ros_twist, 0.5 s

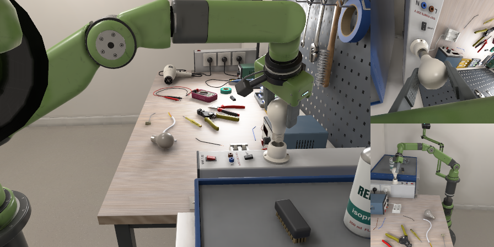R 558 -283 1043, 43 18 -89, 20 94 29, 55. Camera 18 -557 1305, 61 67 -43, 72 -69 -4

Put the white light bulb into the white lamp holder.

twist: {linear: {x: 0.000, y: 0.000, z: -0.013}, angular: {x: 0.00, y: 0.00, z: 0.00}}
gripper: {position: 0.052}
